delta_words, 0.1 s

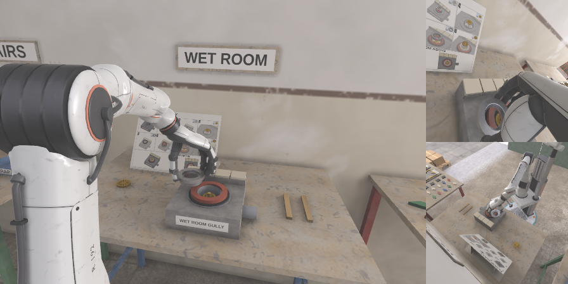R -69 397 764, 0 100 0, 82 0 57, 88, tips 21 13 177, 30 122 178, 6 123 178, -17 117 173, -39 119 155. Base. Camera 548, 1 35 94, 100 -3 0

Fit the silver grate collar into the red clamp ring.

R right 46 down 2 near 17 tipright 1 close 15t501521499i500487499m500493499r500500500 B500500500
